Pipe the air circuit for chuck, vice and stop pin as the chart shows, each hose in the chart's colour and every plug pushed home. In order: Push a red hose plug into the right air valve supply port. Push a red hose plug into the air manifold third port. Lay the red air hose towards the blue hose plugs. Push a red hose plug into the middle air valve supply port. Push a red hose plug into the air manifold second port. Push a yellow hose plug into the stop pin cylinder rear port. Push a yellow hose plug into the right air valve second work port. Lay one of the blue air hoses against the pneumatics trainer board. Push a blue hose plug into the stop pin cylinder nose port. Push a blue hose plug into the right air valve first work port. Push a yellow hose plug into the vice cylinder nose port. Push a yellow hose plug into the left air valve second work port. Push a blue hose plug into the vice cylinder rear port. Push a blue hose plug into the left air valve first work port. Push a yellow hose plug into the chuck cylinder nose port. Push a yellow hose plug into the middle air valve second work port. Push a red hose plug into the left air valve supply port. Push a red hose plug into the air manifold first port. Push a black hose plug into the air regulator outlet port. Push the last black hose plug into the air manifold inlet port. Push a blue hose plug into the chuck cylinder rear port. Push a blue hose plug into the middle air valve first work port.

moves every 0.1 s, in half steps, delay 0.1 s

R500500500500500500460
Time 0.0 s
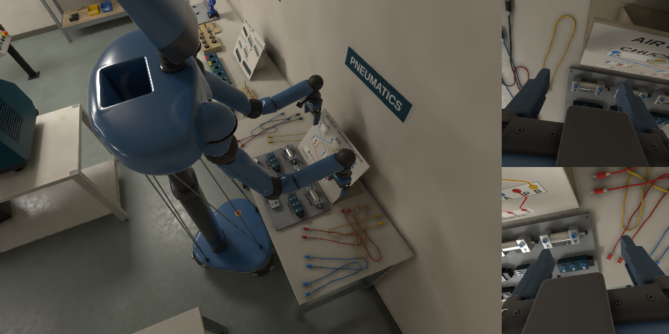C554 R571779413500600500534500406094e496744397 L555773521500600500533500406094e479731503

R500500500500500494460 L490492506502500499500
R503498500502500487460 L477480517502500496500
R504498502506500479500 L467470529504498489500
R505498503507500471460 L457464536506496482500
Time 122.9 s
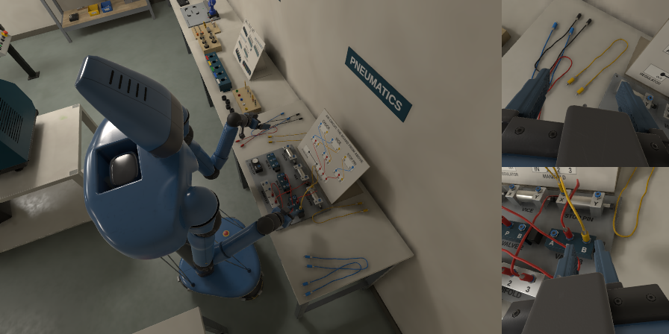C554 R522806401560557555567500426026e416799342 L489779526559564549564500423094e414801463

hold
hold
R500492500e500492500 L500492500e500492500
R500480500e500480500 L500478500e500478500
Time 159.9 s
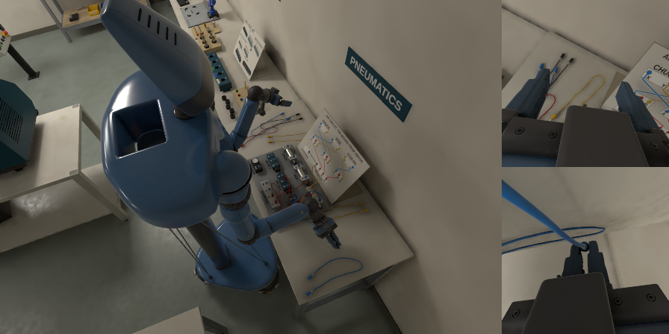C554 R567814360551561439582486555012e465772360 L519749535559564549564500423094e443771473

R473404539536514477500
R470408544539516477500
R469414550543518476500
R467424554546520479500
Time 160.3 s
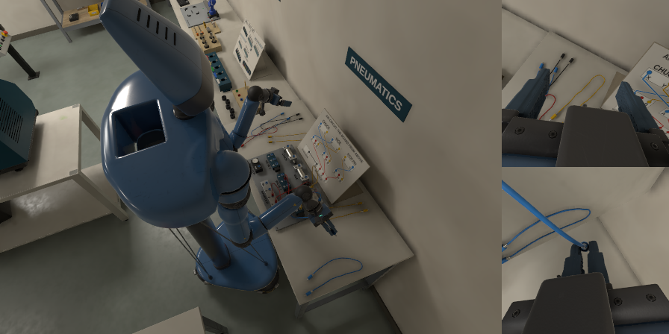C554 R560793369556568453583457537012e461772357 L519749535559564549564500423094e443771473

R464434557545520482500
R463446558547520484500
R463458558548520485500
R463470561549522490500
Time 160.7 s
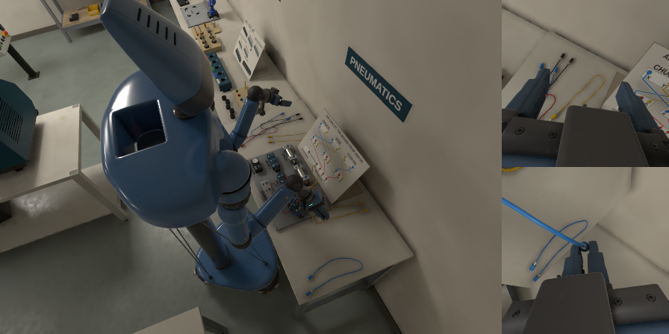C554 R552780382559575471579439505012e460772356 L519749535559564549564500423094e443771473

R461482562549522492500
R461492562550522494500
R460502564550522497500
R460512564550522500500
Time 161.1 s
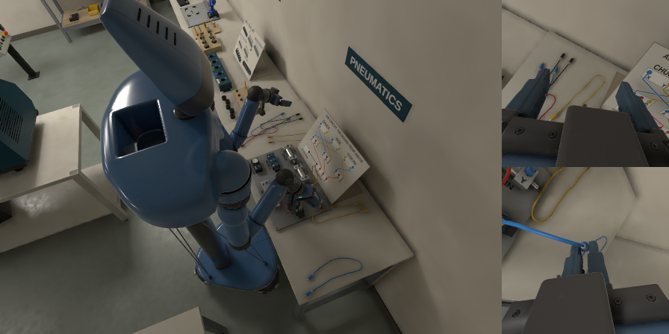C554 R543778396559580490574441469012e459772353 L519749535559564549564500423094e443771473

R460520564549522502500
R460532564551522507500
R460540564550522510500
R460552564547522512500
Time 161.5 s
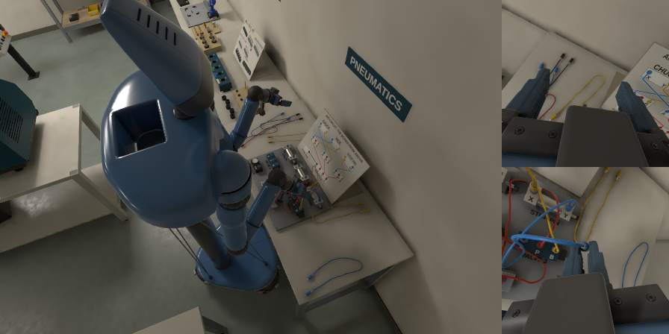C554 R534784410556582510568462438012e456771347 L519749535559564549564500423094e443771473

R460562561547522515500
R461578559546522516500
R465586554541520517500
R476574536527512513500
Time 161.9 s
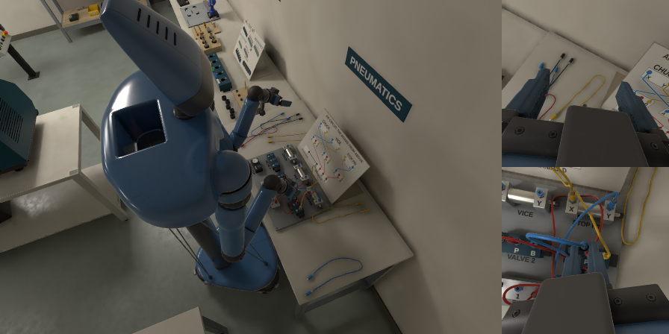C554 R525800422549582529559493419012e453769341 L519749535559564549564500423094e443771473

R487554516514506507500
R494530505505502503500
hold
hold
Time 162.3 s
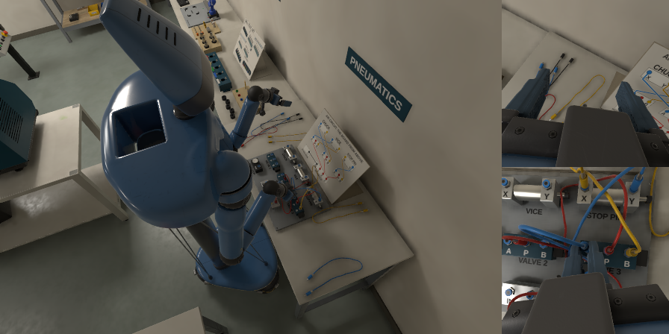C554 R524808425547582533557500418012e452769339 L519749535559564549564500423094e443771473

hold
R501514502
R503528500
R502528499
R500522500
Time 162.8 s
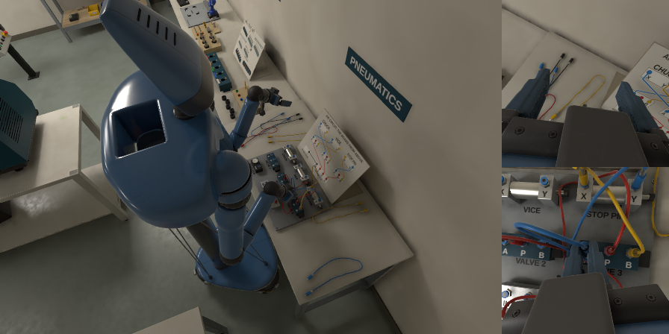C554 R524812425547582533557500418012e452769339 L519749535559564549564500423094e443771473

R500516500
R500514500
R499516498
R499522498
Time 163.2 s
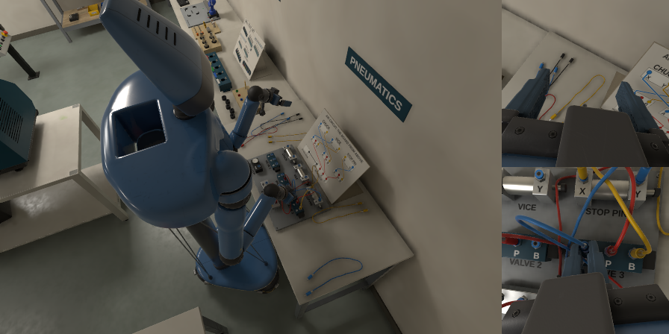C554 R524815425548582533557500418012e452768339 L519748535559564549564500423094e443771473

R500526500
R500528500
R499526498
R499520498
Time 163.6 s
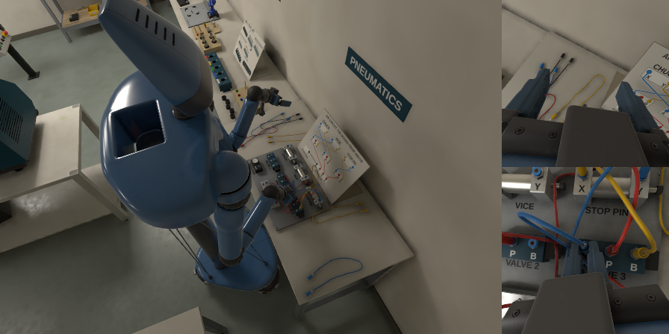C554 R524817425549580534557500418012e452768338 L518748535559564549564500423094e443771473

hold
hold
R499510498497500505514
R499502498
hold
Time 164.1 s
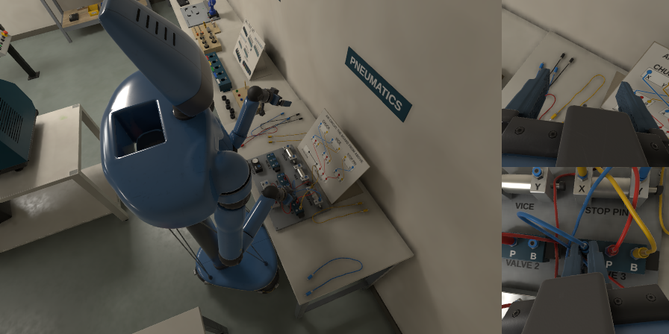C554 R524817425548581533557500418012e452768338 L519749536559564549564500423094e443771473

R500500500
R500500500
hold
hold
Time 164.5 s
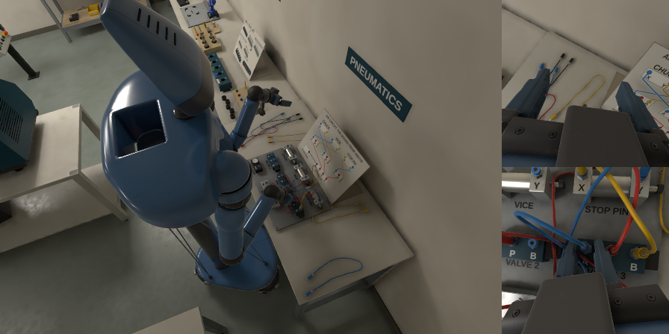C554 R524817425547582533557500418026e452769339 L519748535559564549564500423094e443771473

hold
R493474495499498498500
R484442487497496497500
R480414480493492495500
R482398476491486492500
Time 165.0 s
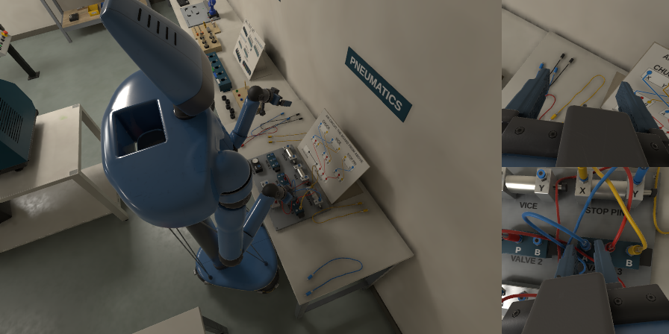C554 R522808423548582533559498419026e451768336 L519749536559564549564500423094e443771473

R495396475484478487500
R510406475476470481500
R526430478473464478500
R540458482469462476500
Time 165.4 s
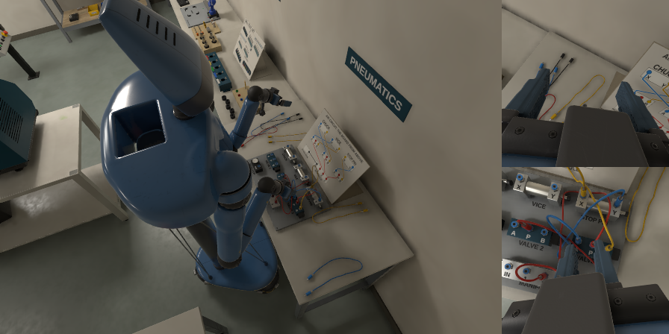C554 R522786417551580531572480433026e450768337 L519749535559564549564500423094e443771473

R549480487468460475500
R555492490469460476500
R556500489468462478500
R559504489466464476500
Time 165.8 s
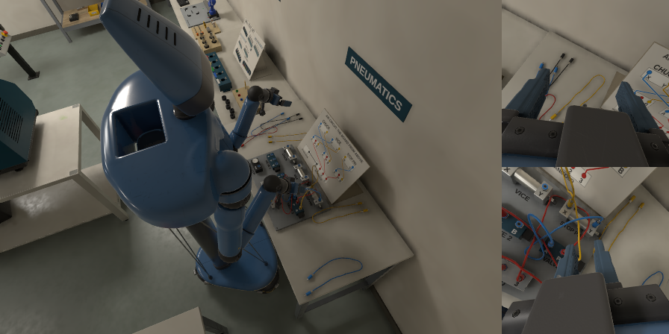C554 R533782414556577529582453466026e451769344 L519749535559564549564500423094e443771473

R560506490466464476500
R560508490465464477500
R560508490465464477500
R562506489463464479500
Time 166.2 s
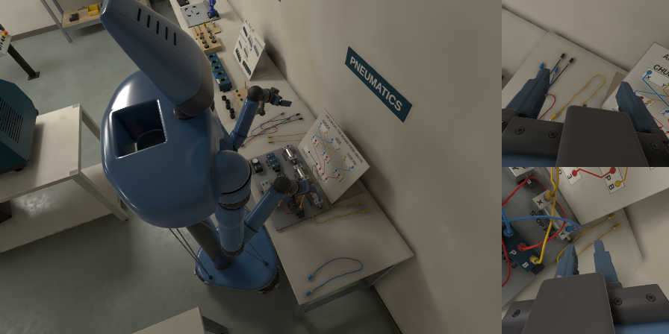C554 R547784412562574526576435503026e454771350 L519749535559564549564500423094e443771473

R563506488463464479500
R563506491463464479500
R563508491462466480500
R563508491461466479500
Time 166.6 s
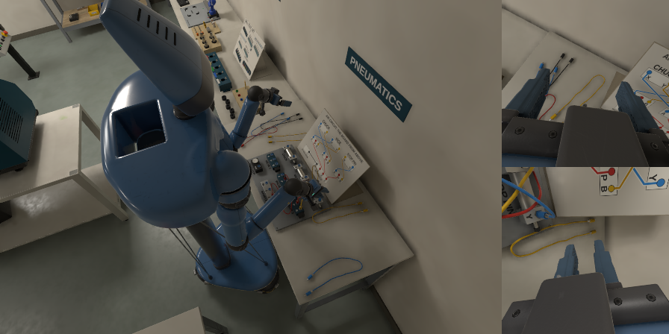C554 R561786410567570524558430542026e460772356 L519749535559564549564500423094e443771473

R563506491461468479500
R563506488460468481500
R562506489459468483500
R562508489459468483500
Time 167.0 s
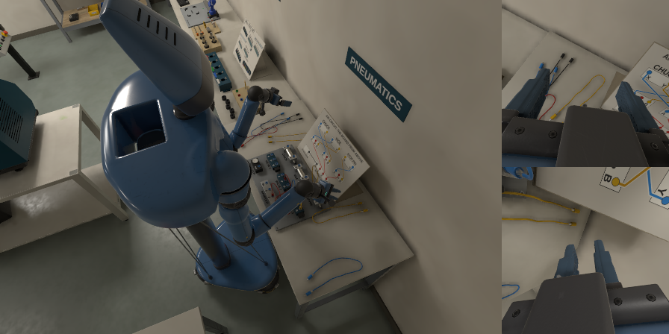C554 R575787408572567520534441574026e467772361 L519749535559564549564500423094e443771473

R563510491457468481500
R563512491457470481500
R562522489457472484500
R562536492457472484500
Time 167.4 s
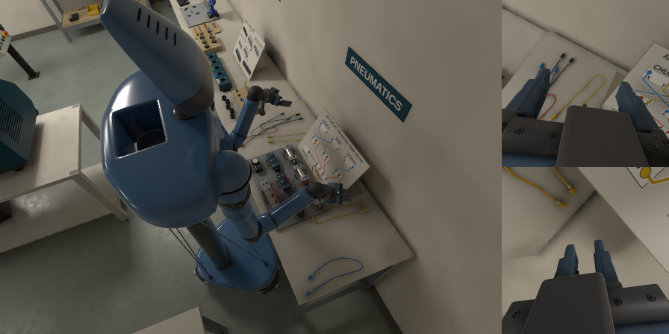C554 R590790406576562517506467594026e475772364 L519749535559564549564500423094e443771473

R560558493460474484500
R554580493466478487500
R541598496477484491500
R530600498485490495500
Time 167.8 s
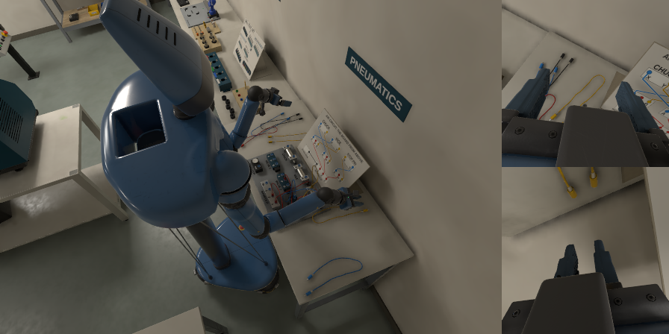C554 R603805405580558514486495599026e483771367 L519749535559564549564500423094e443771473

R516578500
R507550502499498498500
R501526502
hold
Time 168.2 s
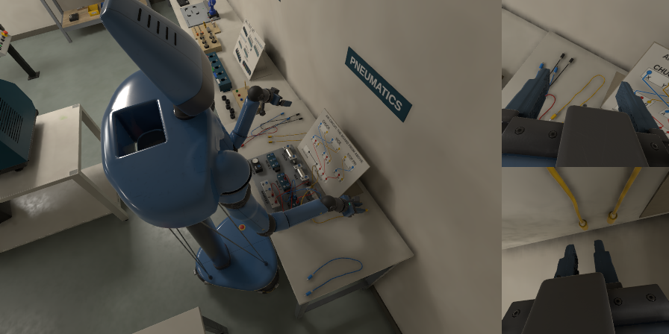C554 R607820405581557514483500598026e486770368 L519749535559564549564500423094e443771473

R497500500
hold
hold
hold
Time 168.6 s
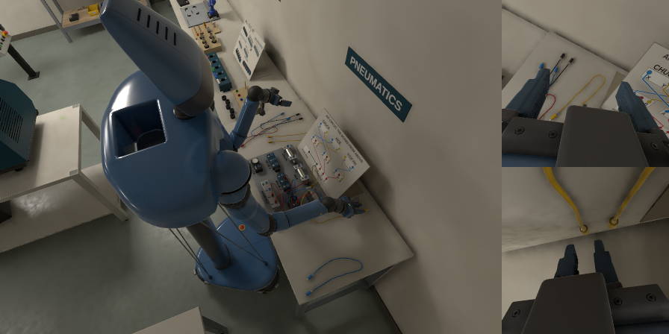C554 R606821405581557514483500598026e486770368 L519749535559564549564500423094e443771473

R514506504500498500493
R529514507500496500500
R535516507500494500500
R532518507500494500500
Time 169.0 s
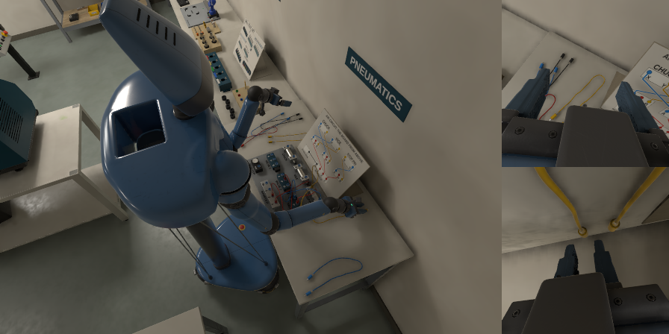C554 R612823406580557517480500598026e492768370 L519749535559564549564500423094e443771473

R518518503500496500500
R504518499
R499514498
R498510501
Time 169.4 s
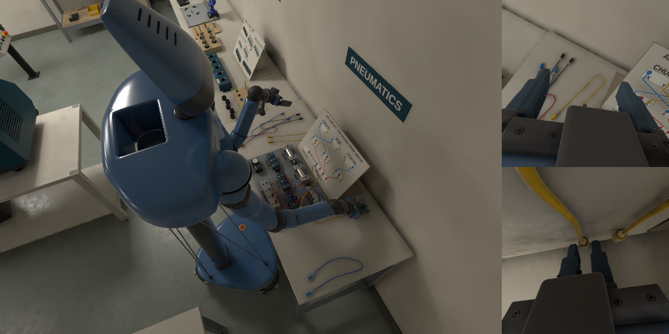C554 R614827406580557518478500598019e496767371 L519749535559564549564500423094e443771473

hold
R500502500
R500502500
R500502500
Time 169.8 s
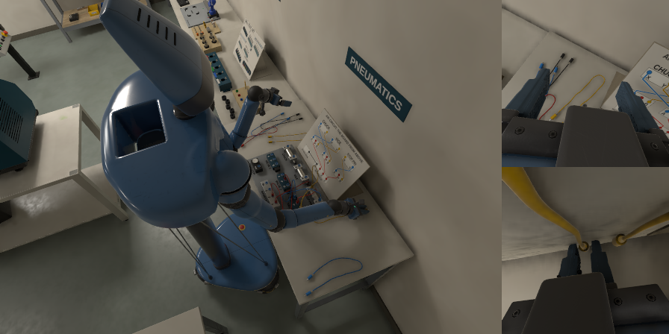C554 R614828407580557518478500598019e496766371 L519749535559564549564500423094e443771473

R500502500
hold
hold
R500502500498500501481
hold
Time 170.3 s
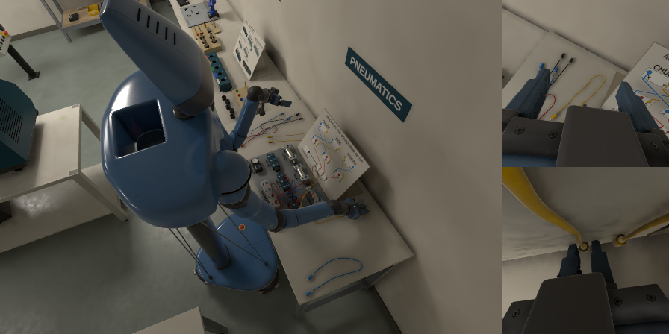C554 R614828407580557518478500598018e497766371 L519749535559564549564500423094e443771473

hold
hold
hold
hold
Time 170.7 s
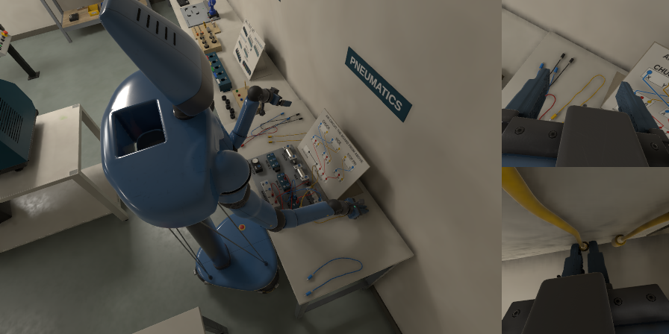C554 R614828407580557518478500598011e497766371 L519749536559564549564500423094e443771473

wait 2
R500480500
R501452502499500498500
R501420502497500497500
R500398497492502494500
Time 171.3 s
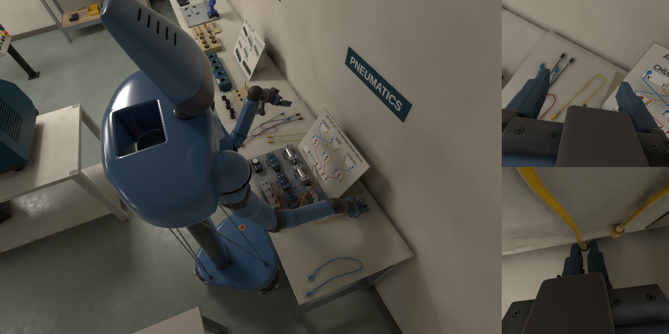C554 R614821407580557517478501598011e493768370 L519749535559564549564500423094e443771473

R500386487488506489500
R500386476484508485500
R502390459482514482500
R501392446480522477500
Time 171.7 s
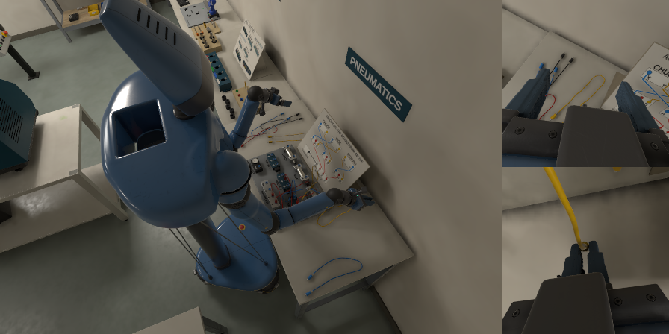C554 R614796403586551508483513598011e489769369 L519749536559564549564500423094e443771473

R502392441482530473500
R499392438485534471500
R501390436491538471500
R501392436497542471500
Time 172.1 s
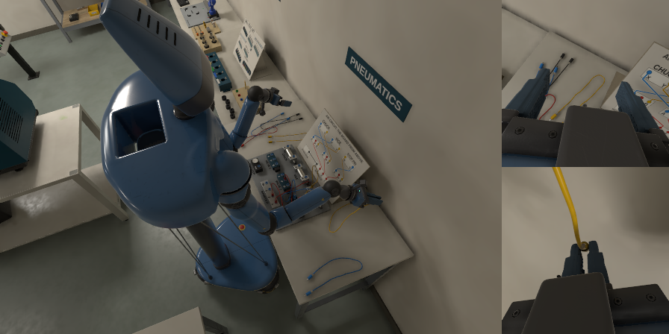C554 R614772390593532482510525596011e488769370 L519749535559564549564500423094e443771473

R500394439502544472500
R500394442507546471500
R500394450509542474500
R500392460511534480500
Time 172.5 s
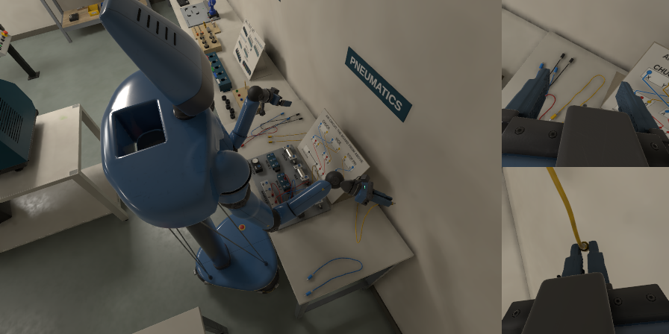C554 R614749376587514453545516588011e496766374 L519749535559564549564500423094e443771473

R501398470510524484500
R502408480507516489500
R500420487505512493500
R498432491505508496500
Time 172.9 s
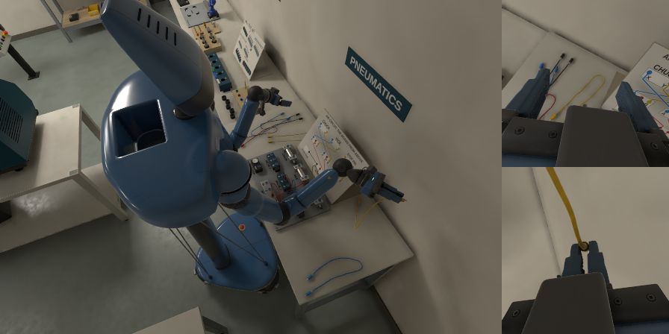C554 R614727371579509440560505580011e506761378 L519749535559564549564500423094e443771473

R500444494503504497500
R502450496502504499500
R500454497500502497500
R499458498500502497500
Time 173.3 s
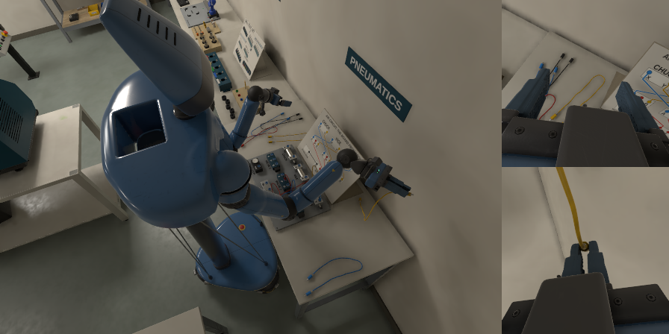C554 R614715369577509437563502577011e511758381 L519749535559564549564500423094e443771473

R499462498502502499500
R499462498
R499464498
R502464499
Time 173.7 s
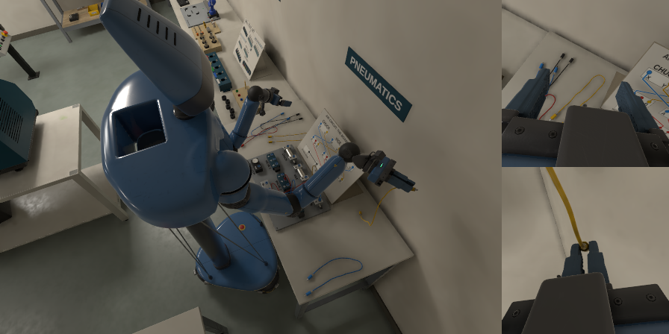C554 R614706369577509436564501577011e516754383 L519749535559564549564500423094e443771473

R502468499502502499500
R499468498
R500470500
R500470500
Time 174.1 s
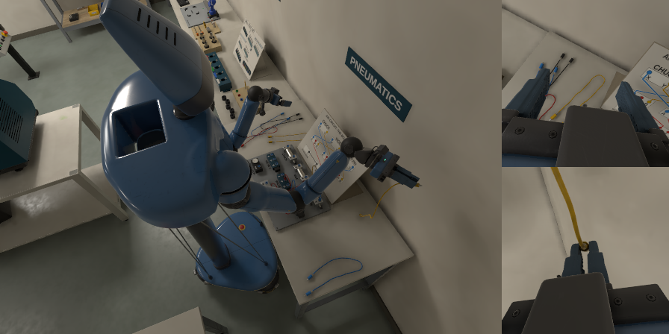C554 R614699369576509436565500576011e520751384 L519749535559564549564500423094e443771473

R499470498
R499470498
R500478500
R498486501
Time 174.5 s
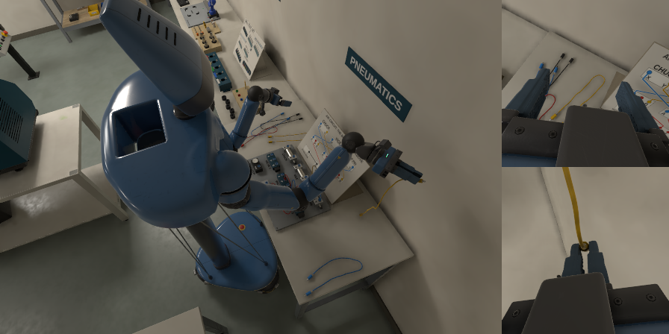C554 R614693369576509436565500576011e523748386 L519749535559564549564500423094e443771473

R497496503
R494508505
R491518508
R491524511
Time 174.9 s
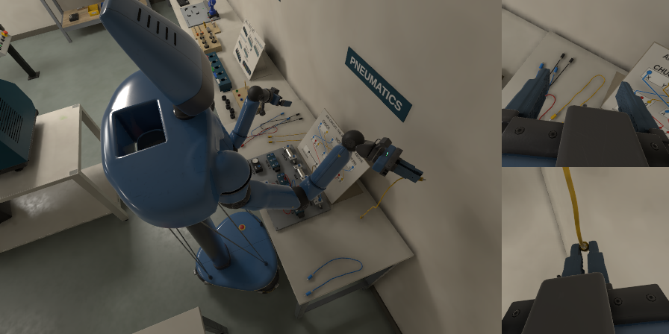C554 R613693370576509436565500576011e521749386 L519749535559564549564500423094e443771473

R491526511
R492522509
R494512505
hold
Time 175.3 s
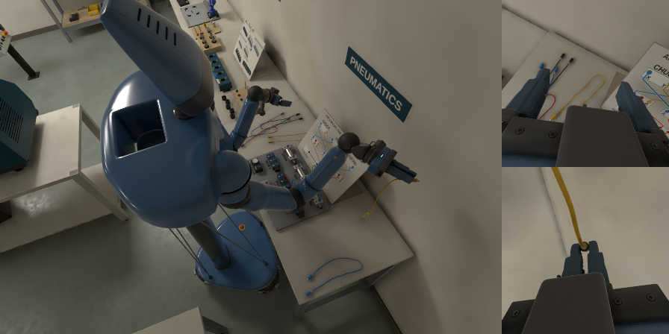C554 R612698372576509436564500576011e518752386 L519749535559564549564500423094e443771473

hold
hold
hold
R500476500
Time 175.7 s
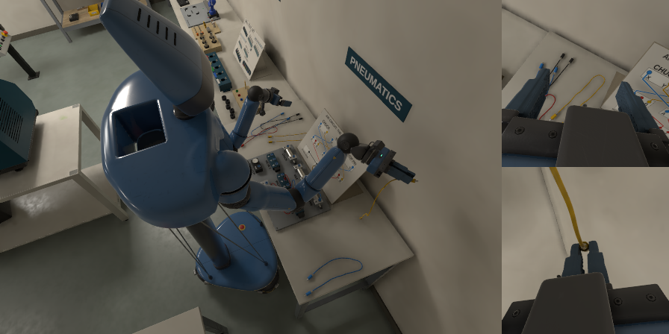C554 R611698372576509436565500576011e518752386 L519749535559564549564500423094e443771473

R500452500
R500450500
R500458500
R496474498
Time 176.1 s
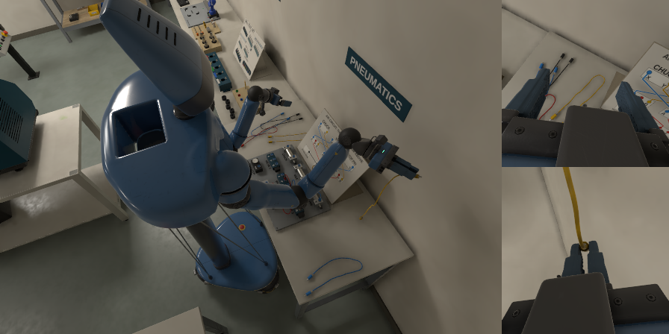C554 R612690372576509436565500576011e523747388 L519749535559564549564500423094e443771473

R493490498
R493496498
R495498497
R495498497
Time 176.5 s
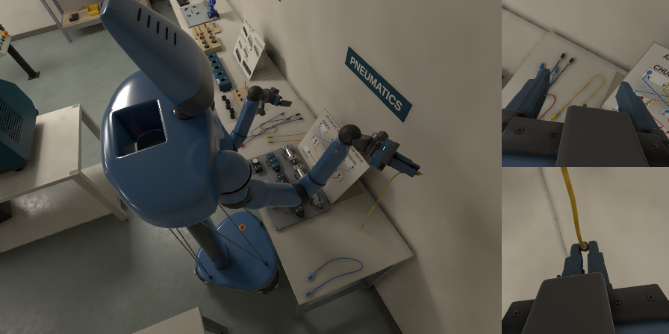C554 R610687371576509436565500576011e523746388 L519749535559564549564500423094e443771473

R493500498
R493500498
R493500498
R493500498
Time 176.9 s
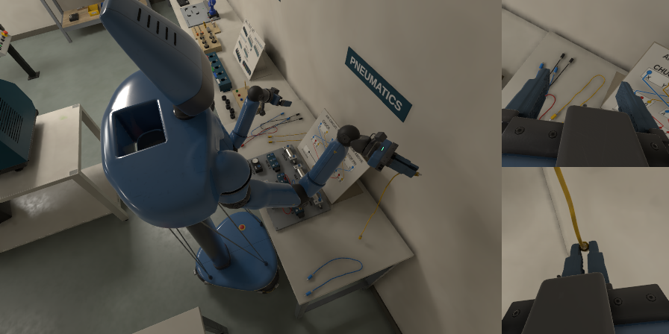C554 R609687371576509436564500576011e523747388 L519749535559564549564500423094e443771473

R493498498
R493498498
R493500498
R493508498
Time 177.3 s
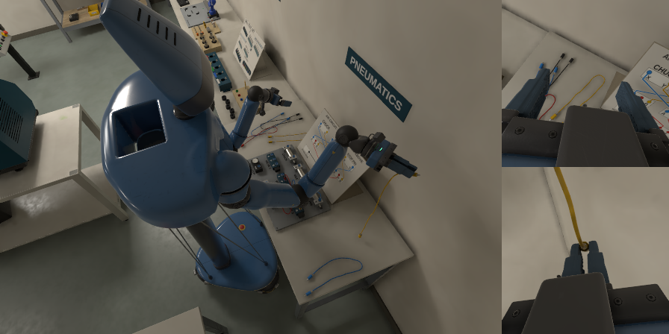C554 R608687371576509436564500576011e522748388 L519749535559564549564500423094e443771473

R495514497
R496526498
R499538498
R500542500
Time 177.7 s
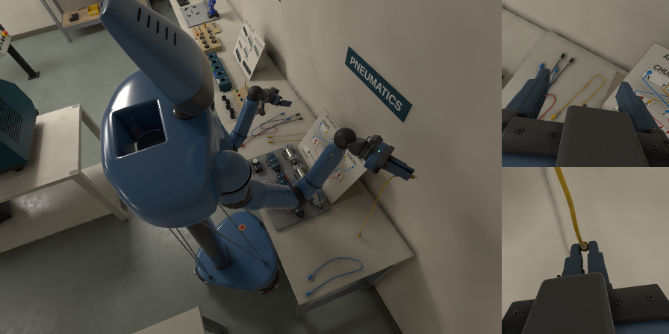C554 R607692370576509436565500576011e518751386 L519749535559564549564500423094e443771473

R500538500
R499522498
hold
hold
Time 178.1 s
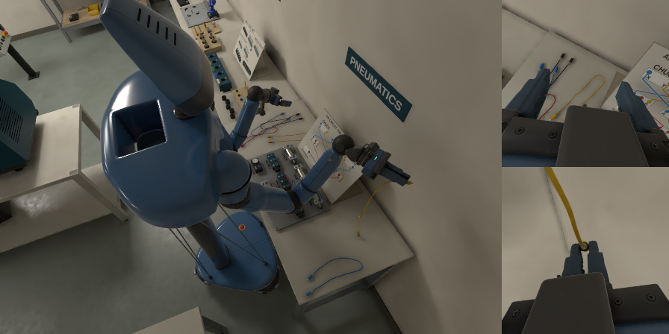C554 R607699370576509436565500576011e515754385 L519749535559564549564500423094e443771473

hold
hold
hold
R497504503
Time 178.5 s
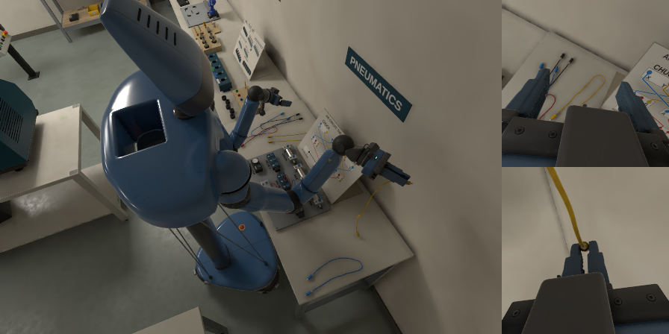C554 R607698370576509436565500576011e515754385 L519749535559564549564500423094e443771473

R490524513502498499500
R481548524504498499500
R469574537510494497500
R461590549518490493500
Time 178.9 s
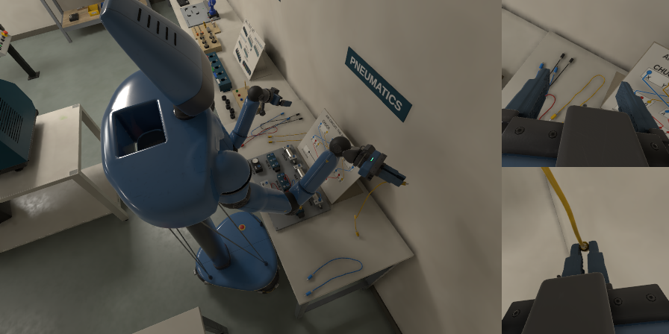C554 R604706374577510437563497577011e507759384 L519749535559564549564500423094e443771473

R454594557529488491500
R453590562538484489500
R454578560545482491500
R457568558549482492500
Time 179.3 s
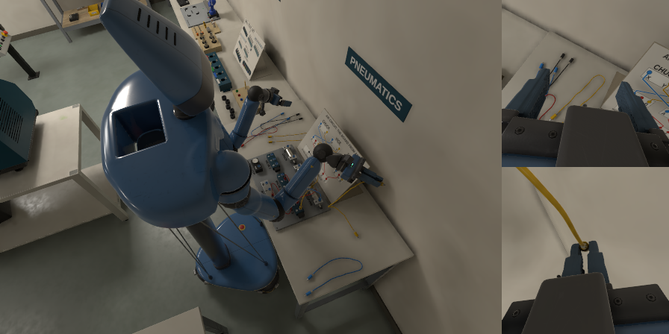C554 R594727387585518450553474580011e491767379 L519749536559564549564500423094e443771473

R460558555553484494500
R462550554554486498500
R461546552554488501500
R462544551554490504500
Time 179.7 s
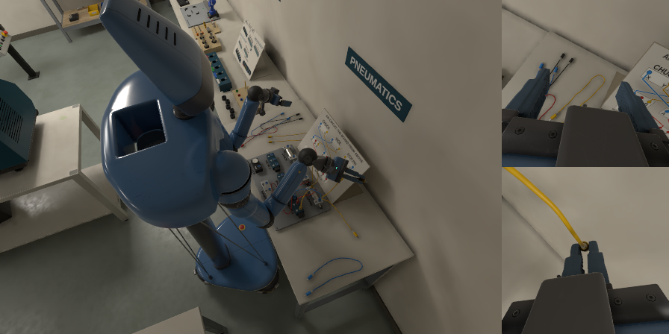C554 R584739399590532470543441568011e482770375 L519749535559564549564500423094e443771473

R462544551553494507500
R461544552553496510500
R460544555554498511500
R462546554553500515500
